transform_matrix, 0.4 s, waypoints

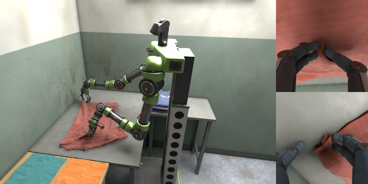R 780 -363 854, 0 0 -100, -91 41 0, 54, tips 0 -43 145, 12 29 146, -12 28 147. L 543 140 854, 34 0 -94, 17 98 6, 13, tips 0 16 144, 12 -15 146, -12 -15 145. Base. Camera 65 1120 1760, 10 -88 -46, -99 -12 2
right matrix: -0.409 -0.913 0.003 0.780 -0.913 0.409 0.000 -0.363 -0.002 -0.003 -1.000 0.854; gripper: 0.054; thumb: 0.000 -0.043 0.145; index: 0.012 0.029 0.146; middle: -0.012 0.028 0.147
left matrix: -0.924 0.168 0.343 0.543 0.178 0.984 -0.003 0.140 -0.338 0.059 -0.939 0.854; gripper: 0.013; thumb: 0.000 0.016 0.144; index: 0.012 -0.015 0.146; middle: -0.012 -0.015 0.145
base: 0.000 0.000 0.000

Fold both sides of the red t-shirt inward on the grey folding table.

right matrix: -0.409 -0.913 0.003 0.767 -0.913 0.409 0.000 -0.365 -0.001 -0.002 -1.000 0.874; gripper: 0.047; thumb: 0.000 -0.033 0.145; index: 0.012 0.031 0.146; middle: -0.012 0.031 0.147
left matrix: -0.916 0.209 0.343 0.513 0.221 0.975 -0.005 0.137 -0.336 0.071 -0.939 0.868; gripper: 0.043; thumb: 0.000 0.031 0.145; index: 0.012 -0.030 0.146; middle: -0.012 -0.029 0.146
